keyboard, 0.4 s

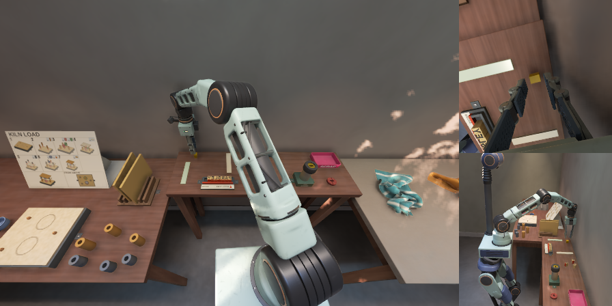R -196 587 585, 0 100 0, -3 0 100, 34. Base. Camera 659, 0 73 68, 100 0 0

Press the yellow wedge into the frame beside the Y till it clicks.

> f30 s2
